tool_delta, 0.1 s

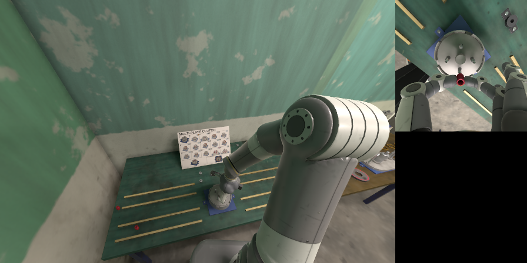R 162 756 379, 2 100 3, 55 -4 84, 12, tips 0 -20 157, 30 98 175, 0 15 159, -30 95 176. Base. Camera 864, 0 63 78, 100 0 0

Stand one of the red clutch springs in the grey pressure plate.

R501499512499501500488t500503498i500500500m500493497r500500500 B500500500
